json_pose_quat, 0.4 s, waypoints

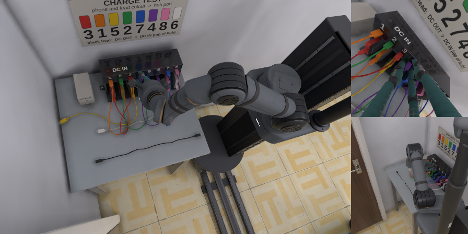R 525 -227 136, 3 -81 -59, 2 -58 81, 28. Base. Camera 678 267 960, -27 -32 -91, -94 30 17
{"arm": {"position": [0.525, -0.227, 0.136], "rotation": [0.455, 0.890, 0.017, 0.009], "gripper": 0.028}, "base": [0.000, 0.000, 0.000]}

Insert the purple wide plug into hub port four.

{"arm": {"position": [0.532, -0.208, 0.150], "rotation": [0.458, 0.888, 0.037, 0.019]}}
